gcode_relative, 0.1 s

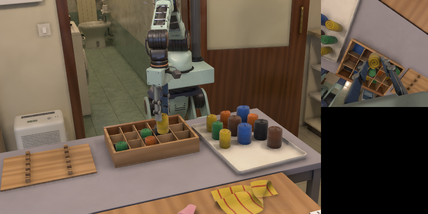R 593 -260 188, 0 0 -100, 71 -70 0, 45. Base. Camera 1948 -633 801, -89 24 -39, 28 96 -5

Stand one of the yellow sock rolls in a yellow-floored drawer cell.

G91 G1 X-6.1 Y-21.5 Z0.0 A0.0 B0.0 C0.0 S40.5
